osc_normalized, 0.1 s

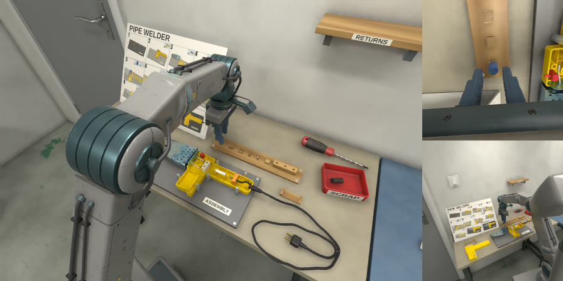R 578 130 44, -1 0 -100, -98 -21 1, 27. Camera 192 -193 567, 49 46 -74, 67 -74 -3

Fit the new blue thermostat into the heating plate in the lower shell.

[-0.001, -0.001, -0.028, 0.000, 0.000, 0.000, 0.51]
